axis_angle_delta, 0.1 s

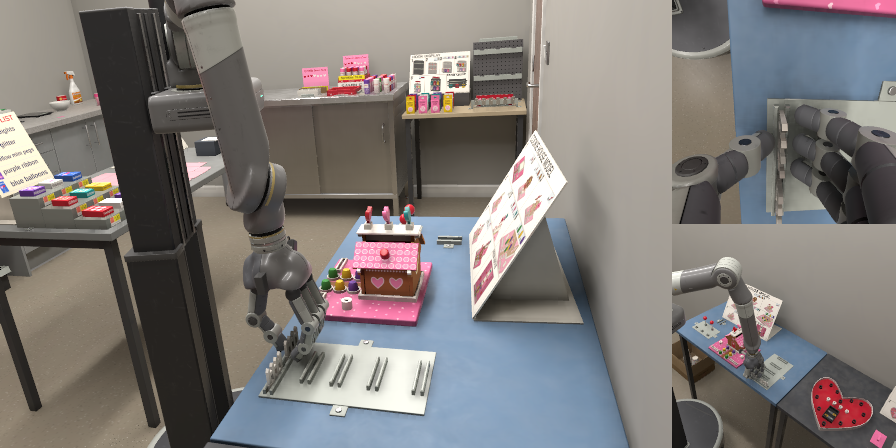R 258 -430 33, 9 -2 -100, 97 -24 9, 17, tips 0 -22 176, 30 19 178, 0 19 178, -30 19 178. Base. Camera 410 -1261 546, -6 94 -34, 100 4 -9

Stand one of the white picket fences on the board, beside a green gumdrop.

position: 0.0 0.0 0.0; gripper: 0.9; thumb: 0.0 0.4 0.0; index: 0.0 -0.4 0.0; middle: 0.0 -0.5 0.0; ring: 0.0 -0.4 0.0
base: 0.0 0.0 0.0
